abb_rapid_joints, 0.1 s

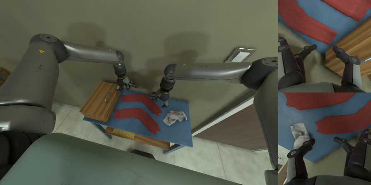R joints 96 14 -115 92 -64 4 116, 529 -48 124, 2 3 -100, 63 78 3, 52, tips 0 -36 145, 23 99 132, 0 33 147, -23 99 132. L joints 101 34 -125 85 -61 11 92, 588 252 125, 1 -2 -100, -65 76 -2, 44, tips 0 32 145, 23 -101 131, 0 -29 147, -23 -101 131. Torso joints 787. Base. Camera 129 18 727, 60 14 -79, 23 -97 0
T_ROB_R: MoveAbsJ [96.3,14.5,-115.3,91.5,-64.3,4.4,115.9], vmax, fine, tool0;
T_ROB_R: g_MoveTo 51.8;
T_ROB_R: Set_thumb [0.0,-36.1,144.5];
T_ROB_R: Set_index [23.0,99.0,132.4];
T_ROB_R: Set_middle [0.0,33.4,146.5];
T_ROB_R: Set_ring [-23.0,99.0,132.3];
T_ROB_L: MoveAbsJ [100.5,33.9,-124.5,85.4,-60.7,10.9,92.3], vmax, fine, tool0;
T_ROB_L: g_MoveTo 43.7;
T_ROB_L: Set_thumb [0.0,32.0,144.8];
T_ROB_L: Set_index [23.0,-100.5,131.1];
T_ROB_L: Set_middle [0.0,-29.4,146.7];
T_ROB_L: Set_ring [-23.0,-100.5,131.1];
Set_torso [786.9];
Set_base [0.0,0.0,0.0];

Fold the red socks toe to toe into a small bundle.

T_ROB_R: MoveAbsJ [91.9,13.4,-117.0,88.1,-61.6,1.7,113.8], vmax, fine, tool0;
T_ROB_R: g_MoveTo 51.6;
T_ROB_R: Set_thumb [0.0,-35.6,144.5];
T_ROB_R: Set_index [23.0,103.6,127.9];
T_ROB_R: Set_middle [0.0,33.5,146.5];
T_ROB_R: Set_ring [-23.0,103.6,127.9];
T_ROB_L: MoveAbsJ [95.9,33.1,-125.0,82.2,-57.6,9.1,90.8], vmax, fine, tool0;
T_ROB_L: g_MoveTo 44.4;
T_ROB_L: Set_thumb [0.0,31.7,145.0];
T_ROB_L: Set_index [23.0,-102.9,128.8];
T_ROB_L: Set_middle [0.0,-30.2,146.8];
T_ROB_L: Set_ring [-23.0,-102.9,128.8];
Set_base [-0.1,-0.2,0.0];
